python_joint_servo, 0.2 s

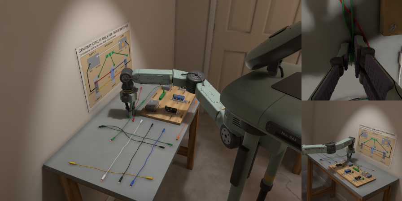R joints 20 101 -91 72 -79 92 118, 819 172 19, 0 0 -100, -92 -40 0, 8. Torso joints 618. Base. Camera -180 715 823, 69 -48 -54, -58 -81 -2
arm.servo_j([0.350, 1.763, -1.596, 1.251, -1.379, 1.609, 2.058])
arm.gripper.move(0.008)
torso.move(0.618)
base.move(0.000, 0.000, 0.000)

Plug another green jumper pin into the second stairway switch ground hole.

arm.servo_j([0.345, 1.768, -1.594, 1.243, -1.379, 1.611, 2.057])
arm.gripper.move(0.000)
